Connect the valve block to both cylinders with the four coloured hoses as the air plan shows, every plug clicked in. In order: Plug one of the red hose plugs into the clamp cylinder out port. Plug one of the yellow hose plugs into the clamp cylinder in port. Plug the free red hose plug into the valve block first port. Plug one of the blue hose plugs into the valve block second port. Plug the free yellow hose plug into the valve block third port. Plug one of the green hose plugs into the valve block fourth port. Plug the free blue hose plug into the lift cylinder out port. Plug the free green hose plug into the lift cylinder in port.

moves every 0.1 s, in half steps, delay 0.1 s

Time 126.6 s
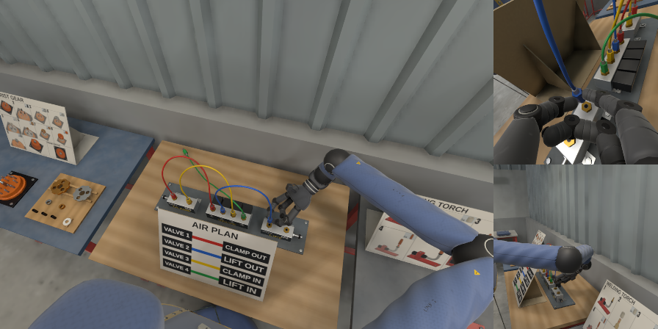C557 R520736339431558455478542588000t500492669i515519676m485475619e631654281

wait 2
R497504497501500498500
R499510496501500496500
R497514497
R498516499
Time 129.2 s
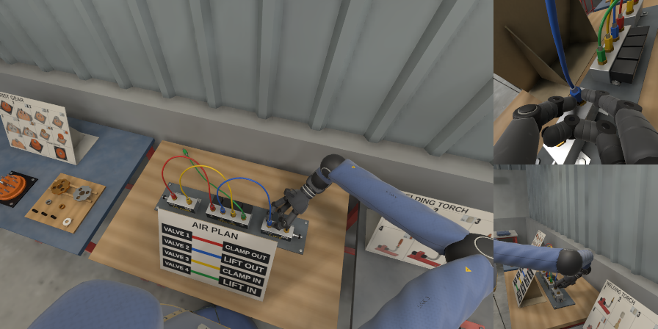C557 R520746339432559456479542588000t500491670i515517675m485475619e630658283

R495508495
hold
hold
R495510495
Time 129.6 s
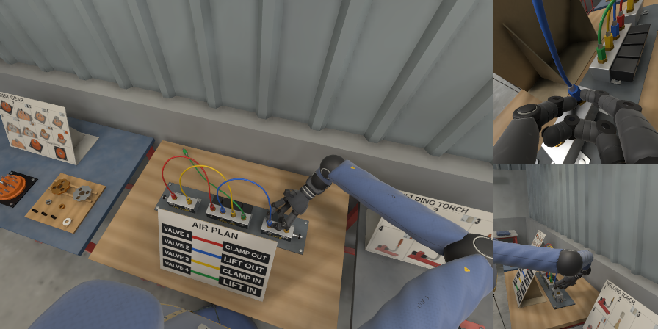C557 R520747339432559456479542588000t500490670i515516674m485475619e630658283

R495512495
R495512495
R495512495
hold
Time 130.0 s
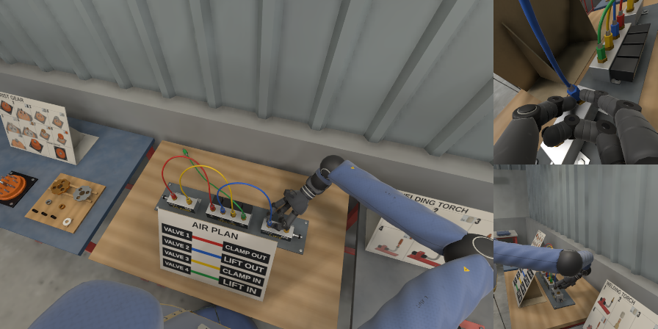C557 R520747339432559456479542588000t500490670i515515673m485475619e630659283

hold
R494514493
R494518493
R494520493
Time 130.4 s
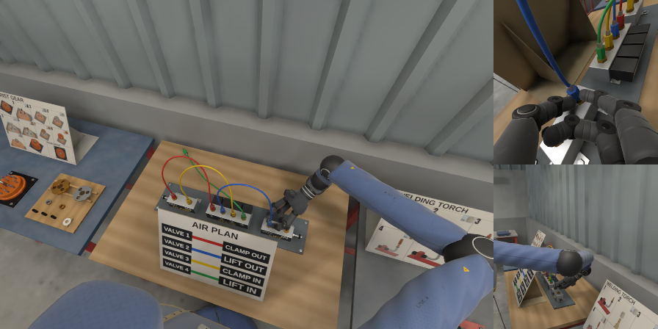C557 R520748339432559456478541589000t500489670i515514673m485475619e630659283

R494520493
hold
hold
hold
R498498499500500500500
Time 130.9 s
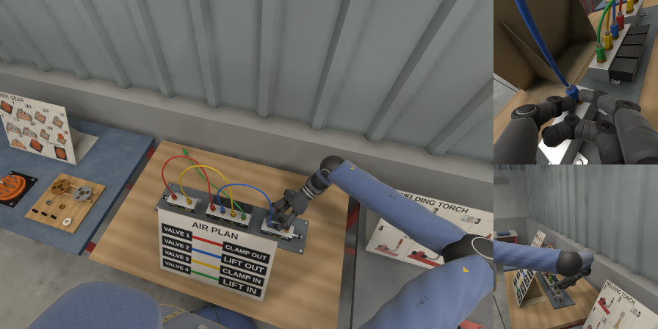C557 R520748339432558456478541589000t500488671i515513672m485475619e630659283

hold
hold
Ri500485495
hold
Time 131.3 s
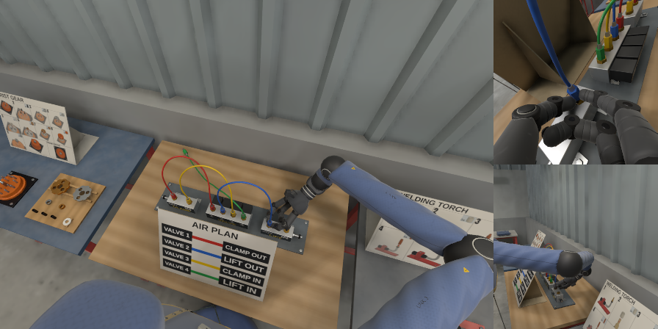C557 R520748339431558456478540589000t500489671i515514674m485475619e630659282

hold
Ri500484494
R498498499
hold
